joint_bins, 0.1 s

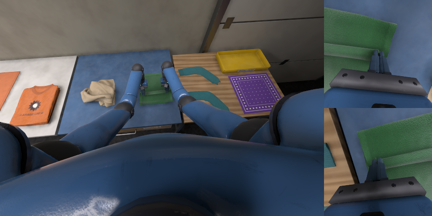R joints -13 34 55 3 -102 13, 566 -98 841, -23 -1 -97, 1 100 -1, 4. L joints -12 33 55 3 -102 12, 563 101 840, -24 1 -97, 1 100 1, 4. Torso joints 718. Base. Head -6 67. Camera 89 -6 1620, 38 -4 -92, -11 -99 0

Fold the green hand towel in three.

128 128 127 128 128 128 0 128 128 127 128 128 128 0 128 128 128 128 128 128
